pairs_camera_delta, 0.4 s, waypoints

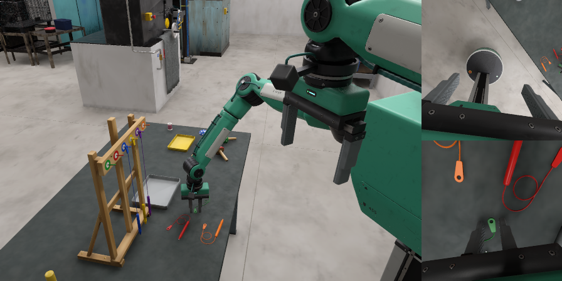R -64 288 1313, 0 87 48, -99 5 -9, 25. L 159 22 489, 0 87 50, -45 -44 78, 110. Camera 914, 1 -87 -50

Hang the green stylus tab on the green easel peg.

R: position x=+0 y=+0 z=+1 rotation rx=-0.1 ry=+0.0 rz=-0.2 grip=-25 | L: position x=-1 y=+0 z=+0
